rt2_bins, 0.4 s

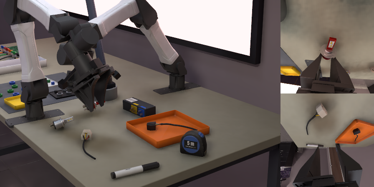R 370 -201 969, 51 29 -81, -50 86 -1, 50. L 133 -124 885, -8 -20 -98, 98 -21 -4, 29. Camera 1586 -726 1441, -83 46 -32, 49 87 -2

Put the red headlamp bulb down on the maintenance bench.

0 128 128 128 128 128 128 84 129 125 122 127 128 128 192
